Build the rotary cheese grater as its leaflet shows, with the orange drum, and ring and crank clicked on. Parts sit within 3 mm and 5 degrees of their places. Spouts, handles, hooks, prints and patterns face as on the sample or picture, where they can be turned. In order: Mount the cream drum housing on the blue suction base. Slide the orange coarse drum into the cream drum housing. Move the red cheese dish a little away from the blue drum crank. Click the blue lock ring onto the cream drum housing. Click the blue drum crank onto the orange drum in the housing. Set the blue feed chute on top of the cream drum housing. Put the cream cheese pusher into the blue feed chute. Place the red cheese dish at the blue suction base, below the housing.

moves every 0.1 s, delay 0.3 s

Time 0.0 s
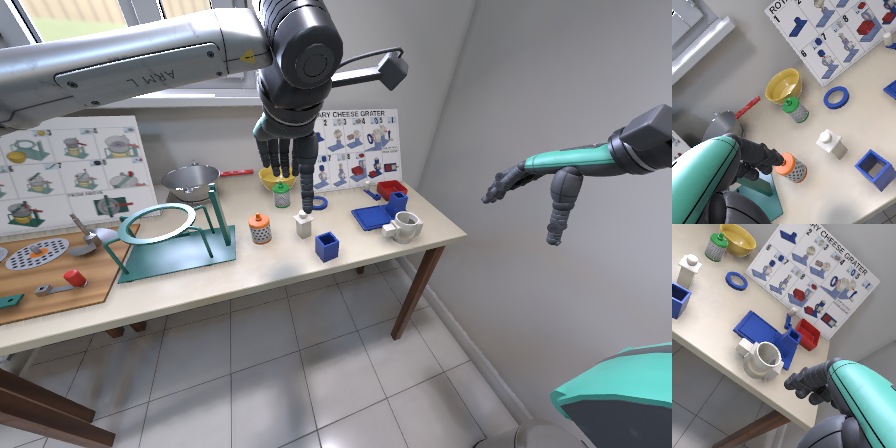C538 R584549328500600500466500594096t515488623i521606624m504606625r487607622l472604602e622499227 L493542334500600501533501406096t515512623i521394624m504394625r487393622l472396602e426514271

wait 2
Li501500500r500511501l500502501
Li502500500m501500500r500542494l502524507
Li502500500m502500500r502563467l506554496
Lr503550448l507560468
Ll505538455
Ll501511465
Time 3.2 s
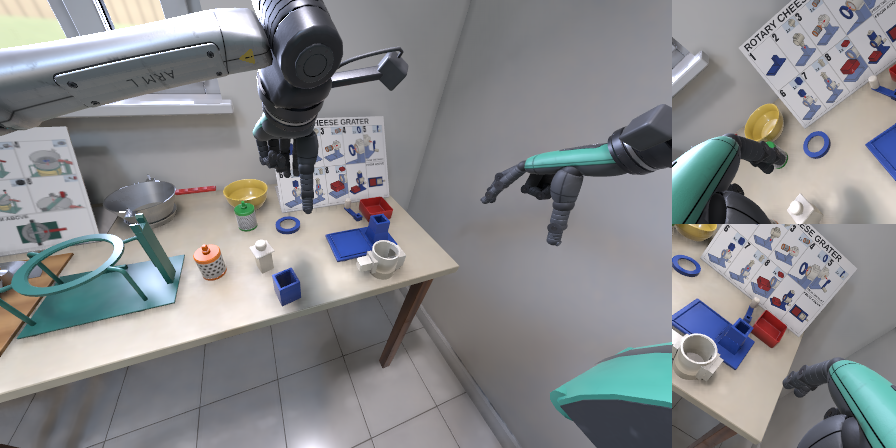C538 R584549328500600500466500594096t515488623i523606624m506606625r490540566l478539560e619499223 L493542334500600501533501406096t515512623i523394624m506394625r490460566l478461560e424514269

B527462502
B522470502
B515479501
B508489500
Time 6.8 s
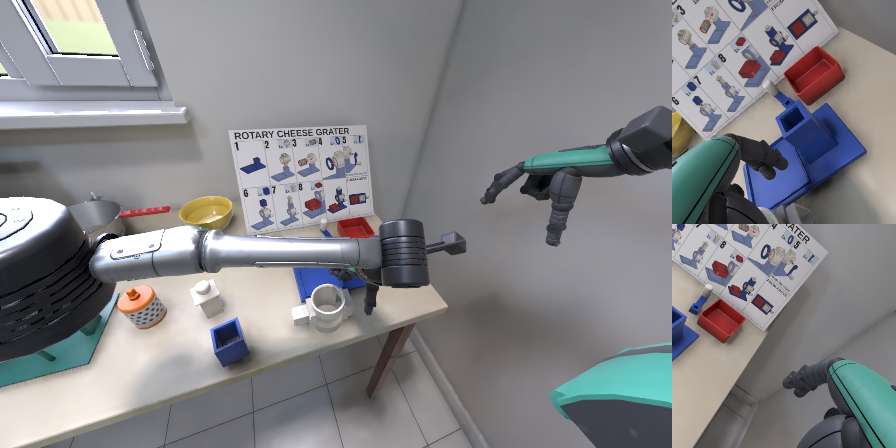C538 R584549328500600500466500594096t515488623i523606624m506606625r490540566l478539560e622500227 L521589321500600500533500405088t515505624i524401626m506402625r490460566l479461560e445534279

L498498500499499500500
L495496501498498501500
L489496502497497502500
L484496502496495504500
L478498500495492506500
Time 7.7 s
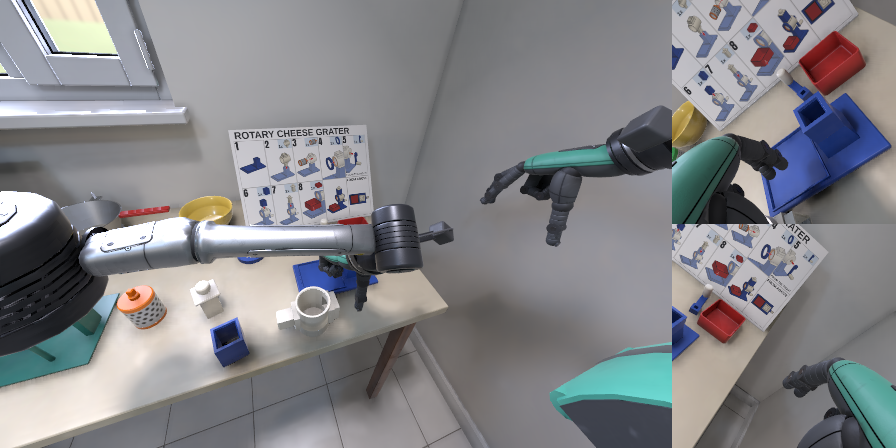C538 R584549328500600500466500594096t515488623i523606624m506606625r490540566l478539560e622500227 L514587321495600494540496408088t515505624i524401626m506402625r490460566l479461560e444533279

L489503493498494508500
L494502495500496506500
L497501497500498504500
hold
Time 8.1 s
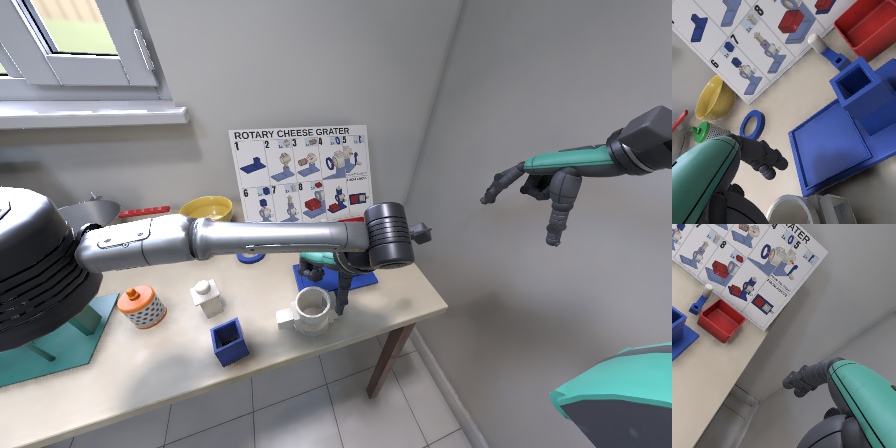C538 R584549328500600500466500594096t515488623i523606624m506606625r490540566l478539560e622500227 L505588318484598487552497415088t515505624i524401626m506402625r490460566l479461560e444532279

hold
hold
L500502499500499500500
L499505498
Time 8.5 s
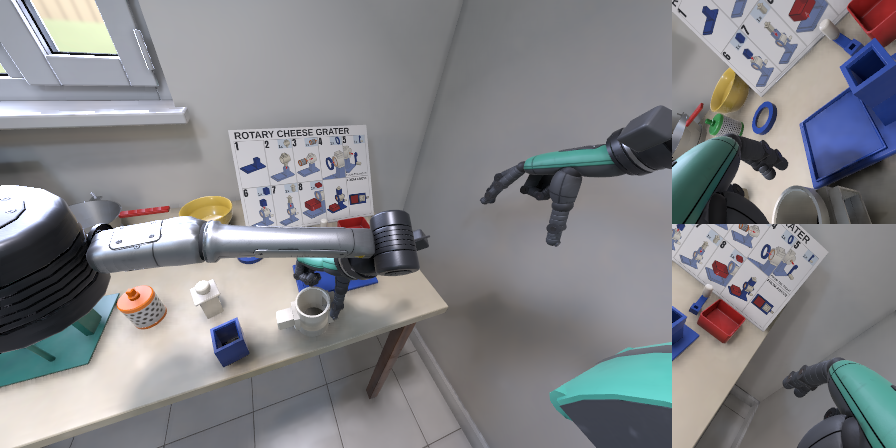C538 R584549328500600500466500594096t515488623i523606624m506606625r490540566l478539560e622500227 L503589317479597486556500417088t515505624i524401626m506402625r490460566l479461560e445532279

L497510498
L496515497
L495518496e495513499
L495518496t500497500i500502500m500503500e494519499
L496516497t500494500i500504500m500505500e495518498
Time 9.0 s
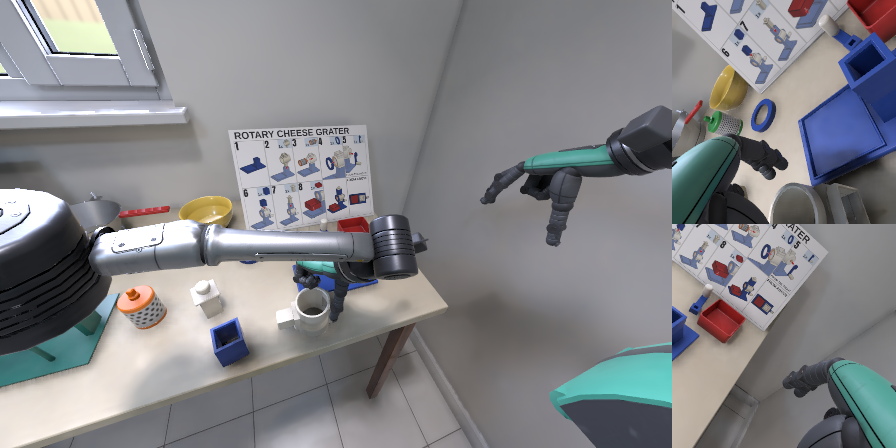C538 R584549328500600500466500594096t515488623i523606624m506606625r490540566l478539560e622499227 L502591317479597485557500418088t515505624i524401626m506402625r490460566l479461560e445533279

L497512498500499500500i500504500m500505500e497515498
L498507498t500495500i500504500m500505500e498512498
L499505498t500495500i500504500m500505500e498510499
Lt500495500i500504500m500505500e499505499
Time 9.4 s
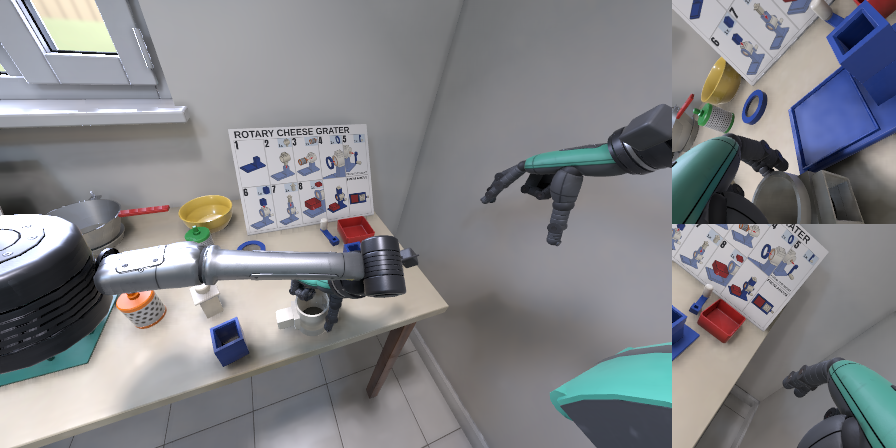C538 R584549328500600499466500594096t515488623i523606624m506606625r490540566l478539560e622499227 L500598315479597485557500418082t515502624i524404626m506405625r490460566l479461560e443539278

Lt500495500i500504500m500505500
Lt500495500i500504500m500505500
L500500500t500495500i500504500m500505500
Lt499500500i500504500m501500500
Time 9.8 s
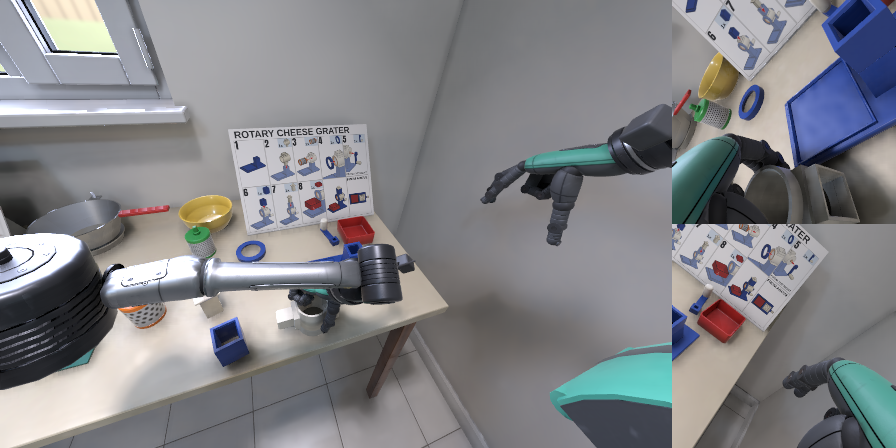C538 R584549328500600499466500594096t515488623i523606624m506606625r490540566l478539560e622499227 L500601314479597485557500418070t515495624i524409626m506411625r490460566l479461560e443543278

Lt500501500i500504500m500499500
L500499500t501481499i500507500m500509499r500500499l500500499
L500497500t503460492i499517499m499519496r500500497l500500497
L500495500500500499500t505446483i498525497m499526493
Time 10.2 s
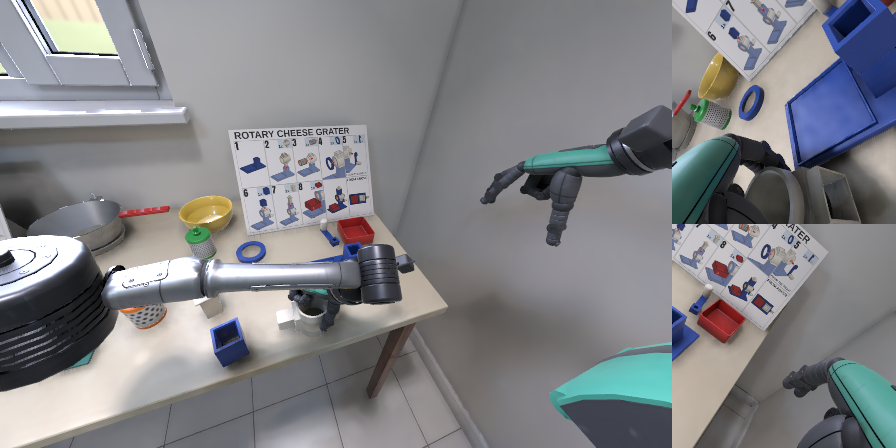C538 R584549328500600499466500594096t515488623i523606624m506606625r490540566l478539560e622500227 L500601315479597485557500418065t515493624i524413626m506414625r490460566l479461560e443543278

L500492500500500498500i498526496r500500497l501500497
L499490500501500497500t504448482i497529495m500528492r500500497
L499488500502501494500l501499498
L499487500503501491500r500500497l500500498e483492498
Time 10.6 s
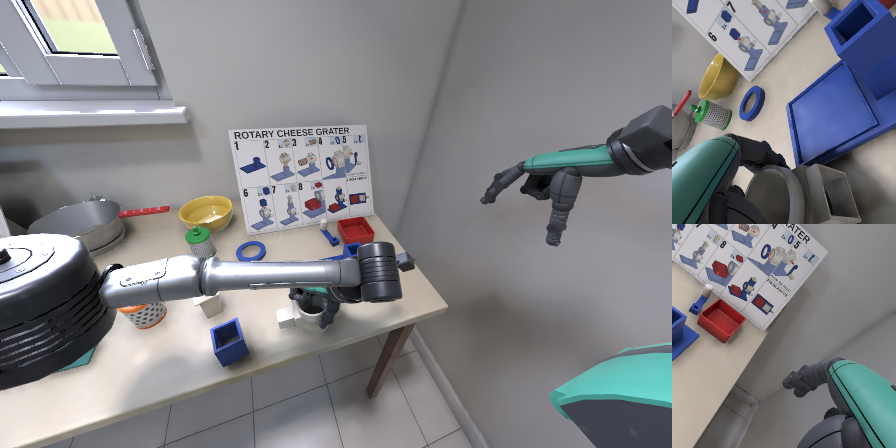C538 R584549328500600499466500594096t515488623i523606624m506606625r490540566l478539560e622499227 L500600315480597485557499418060t516489624i524414626m505415625r490460563l479460557e442543278

L499488500504501488500e479488497
L499490501505501486500r500499497l500500498e475492494
L500491502506501483500
L501492503506501482500
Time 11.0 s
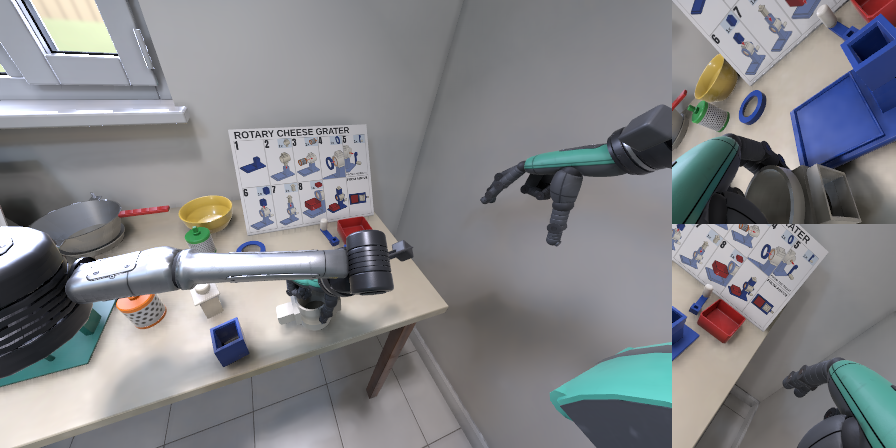C538 R584549328500600499466500594096t515488623i523606624m506606625r490540566l478539560e622499227 L500595315490599489556496417059t515489625i523414626m505415625r490460560l479460554e438540277

L501492504506501482500r500499498l500499498
L502491506506501482500
L503490507506501481500
L504489508506501481500r499499499l500499499
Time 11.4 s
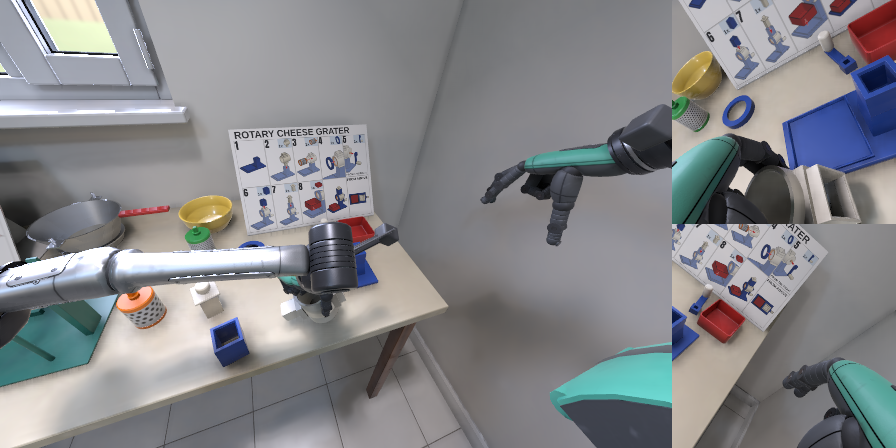C538 R584549328500600500466500594096t515488623i523606624m506606625r490540566l478539560e622500227 L501591316514599497553490416059t515489625i523414626m505415625r490459558l479460553e427539274

L505488510506501482500
L506487512506501482500
L508486514506500481500
L509486516505500481500
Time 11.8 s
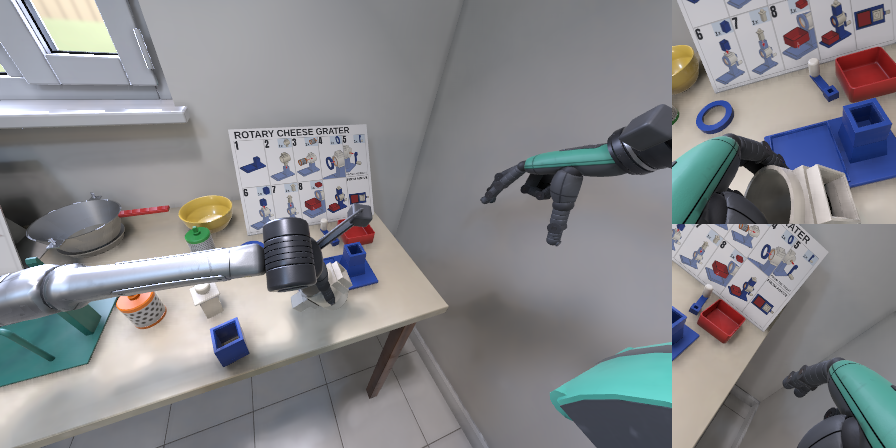C538 R584549328500600499466500594096t515488623i523606624m506606625r490540566l478539560e622500227 L504587320540592505548484414059t515489625i523414626m505415625r490458556l478458551e416543268

L509485518505500481500
L510485519506500481500
L511485521506500481500
L512486523506500481500
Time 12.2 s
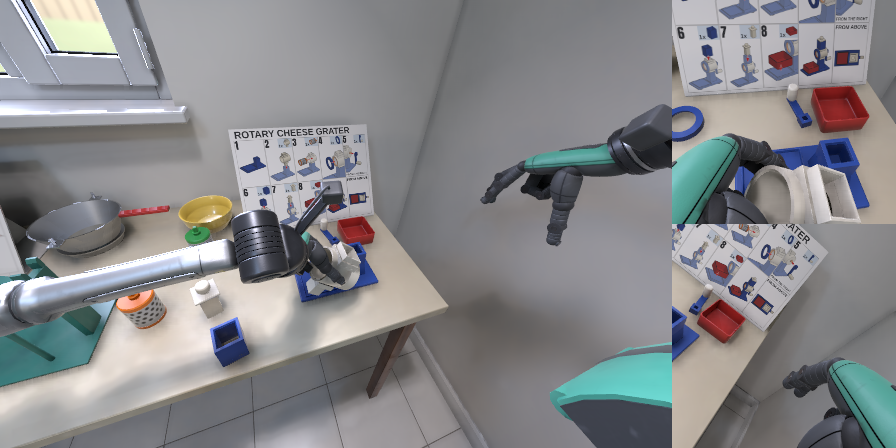C538 R584549328500600500466500594096t515488623i523606624m506606625r490540566l478539560e622499227 L508581326563577511542479412059t515489625i523414626m505415625r490458556l478458551e411548264

L512488524506499481500
L512490524505498482500
L511493522505498483500
L510496520504498484500e514526497
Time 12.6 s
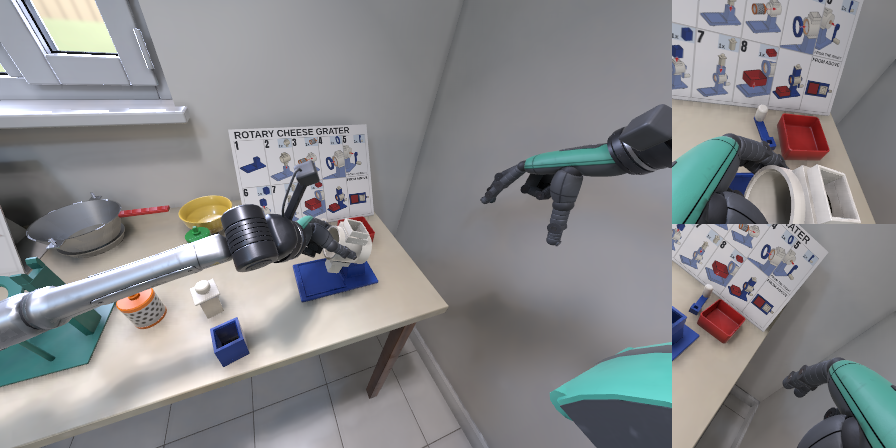C538 R584549328500600500466500594096t515488623i523606624m506606625r490540566l478539560e622499227 L513574336581556517536475410059t515489625i523414626m505415625r490458556l478458551e411553261

L508498515504497487500
L506500511503497490500
L504501507502498493500
L502502504501499495500
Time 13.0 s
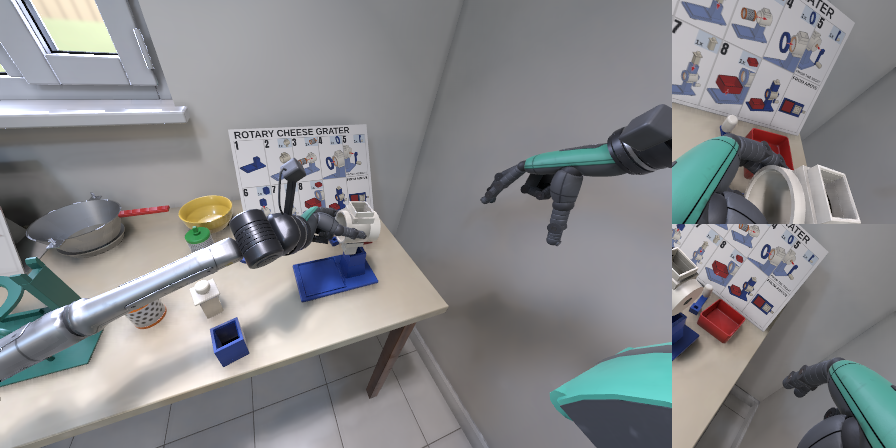C538 R584549328500600499466500594096t515488623i523606624m506606625r490540566l478539560e622499226 L518571345591534522532473409059t515489625i523414626m505415625r490458556l478458551e415562261

hold
hold
hold
L500500500
